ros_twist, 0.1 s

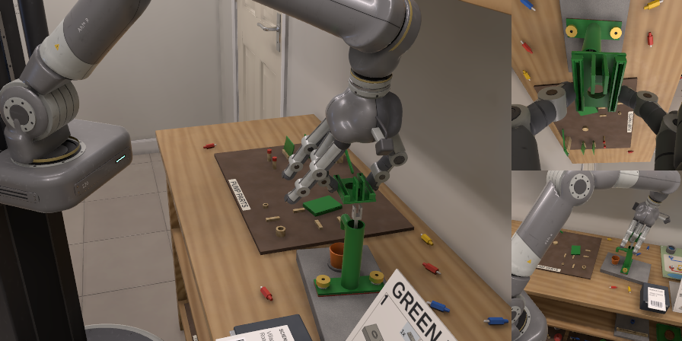R 692 -4 255, -9 21 -97, -90 -44 -1, 44, tips 0 -35 175, 30 106 172, 0 33 177, -30 102 173. Camera 818 -793 675, -31 83 -46, 94 35 0

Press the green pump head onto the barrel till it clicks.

twist: {linear: {x: 0.042, y: 0.000, z: -0.060}, angular: {x: 0.02, y: 0.09, z: -0.02}}
gripper: {position: 0.029}
thumb: {thumb_x: 0.000, thumb_y: 0.000, thumb_z: 0.000}
index: {index_x: 0.000, index_y: 0.000, index_z: 0.000}
middle: {middle_x: 0.000, middle_y: 0.000, middle_z: 0.000}
ring: {ring_x: 0.000, ring_y: 0.000, ring_z: 0.000}
